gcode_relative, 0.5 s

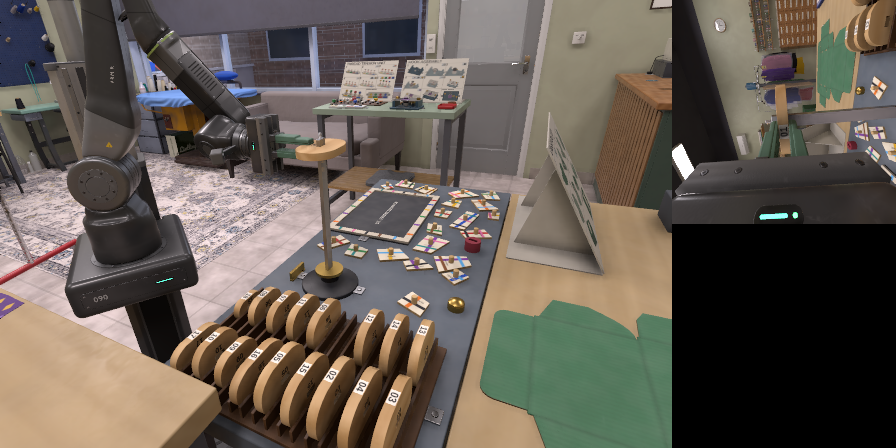R 347 360 291, 82 57 -1, 0 0 -100, 13. Base. Camera 998 93 464, -81 40 -43, 46 89 -5

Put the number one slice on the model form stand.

G91 G1 X0.2 Y1.8 Z-113.4 A0.0 B0.0 C0.0 S0.3
